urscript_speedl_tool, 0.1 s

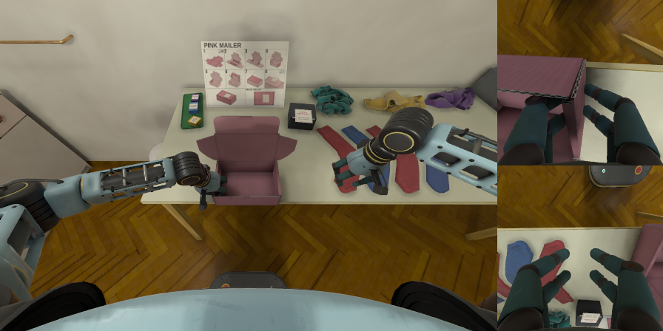R 293 453 278, 0 99 14, -100 0 1, 28, tips 19 -22 131, 19 22 131, -19 22 131, -19 -22 131. L -117 578 309, 16 95 26, -99 16 3, 4, tips 19 11 129, 19 -10 129, -19 -10 129, -19 10 130. Base. Head 0 54. Camera 1390, 0 81 58, 100 0 0

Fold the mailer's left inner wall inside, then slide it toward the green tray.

speedl(in_tool([0.010, 0.002, -0.003, 0.00, 0.00, 0.00]), a=5) # right
rq_move(191) # right
set_thumb([0.000, 0.000, 0.000]) # right
set_index([0.000, 0.000, 0.000]) # right
set_middle([0.000, 0.000, 0.000]) # right
set_ring([0.000, 0.000, 0.000]) # right
speedl(in_tool([0.004, -0.003, -0.003, -0.02, -0.02, 0.01]), a=5) # left
rq_move(255) # left
set_thumb([0.000, 0.000, 0.000]) # left
set_index([0.000, 0.000, 0.000]) # left
set_middle([0.000, 0.000, 0.000]) # left
set_ring([0.000, 0.000, 0.000]) # left
set_base([0.072, 0.000, 0.00])
set_head([0.00, 0.00])
